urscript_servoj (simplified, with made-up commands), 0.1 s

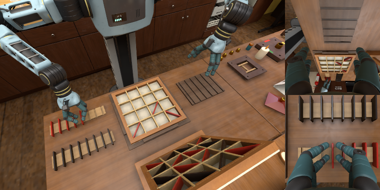R joints 90 98 -113 129 -121 53 -49, 401 -377 49, 39 0 -92, -1 -100 0, 15, tips 19 -16 131, 19 16 131, -19 16 131, -19 -15 131. L joints 105 67 -105 109 -71 76 39, 448 231 172, 0 -30 -95, 100 0 0, 112, tips 19 66 131, 19 -66 131, -19 -66 131, -19 66 131. Torso joints 678. Base. Camera 767 -214 622, -51 22 -83, 42 91 -1
right: servoj([1.5653, 1.7064, -1.9785, 2.2443, -2.1094, 0.9295, -0.8559])
right: rq_move(220)
right: set_thumb([0.019, -0.016, 0.131])
right: set_index([0.019, 0.016, 0.131])
right: set_middle([-0.019, 0.016, 0.131])
right: set_ring([-0.019, -0.015, 0.131])
left: servoj([1.8364, 1.1672, -1.8280, 1.9068, -1.2453, 1.3272, 0.6861])
left: rq_move(0)
left: set_thumb([0.019, 0.066, 0.131])
left: set_index([0.019, -0.066, 0.131])
left: set_middle([-0.019, -0.066, 0.131])
left: set_ring([-0.019, 0.066, 0.131])
set_torso([0.678])
set_base([0.000, 0.000, 0.0000])

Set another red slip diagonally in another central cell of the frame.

right: servoj([1.5393, 1.6820, -2.0032, 2.2220, -2.1488, 0.8880, -0.8251])
right: set_thumb([0.019, -0.015, 0.131])
right: set_middle([-0.019, 0.015, 0.132])
set_base([0.000, 0.000, 0.0002])
